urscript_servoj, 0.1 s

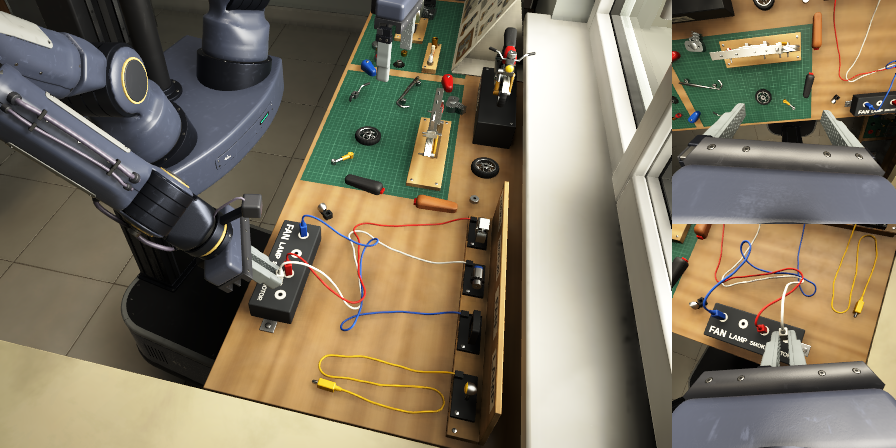R joints 75 30 47 127 -21 10 -53, 395 -297 847, 46 34 -82, 55 -84 -4, 11. L joints -21 23 0 99 -20 67 31, 430 117 1007, 0 0 -100, 0 -100 0, 110. Torso joints 496. Base. Camera 686 -703 1486, -28 62 -73, 91 41 0
servoj([1.3033, 0.5170, 0.8135, 2.2249, -0.3667, 0.1779, -0.9333]) # right
rq_move(230) # right
servoj([-0.3651, 0.3990, 0.0030, 1.7354, -0.3563, 1.1627, 0.5364]) # left
rq_move(0) # left
set_torso([0.496])
set_base([0.000, 0.000, 0.0000])

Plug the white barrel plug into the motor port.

servoj([1.5347, 0.7041, 0.9582, 2.2412, -0.4375, 0.1050, -1.1045]) # right
rq_move(255) # right
servoj([-0.3652, 0.3988, 0.0027, 1.7363, -0.3572, 1.1618, 0.5369]) # left
set_base([0.000, 0.000, -0.0001])
